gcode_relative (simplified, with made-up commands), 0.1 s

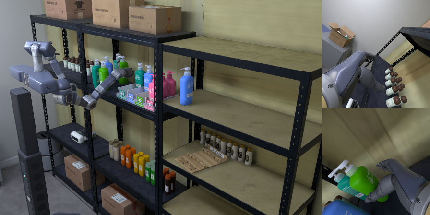R 761 37 434, 37 90 -23, 92 -38 0, 96, tips 15 -12 123, 21 105 124, 4 106 126, -13 107 121, -28 103 103. L 382 549 547, 82 52 -22, 54 -84 0, 96, tips 12 4 124, 22 -112 122, 4 -113 125, -13 -113 120, -30 -108 100. Base. Camera -775 -2110 1139, 62 69 -37, 74 -67 0

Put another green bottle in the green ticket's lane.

T1 G91 G1 X1.0 Y3.0 Z0.1
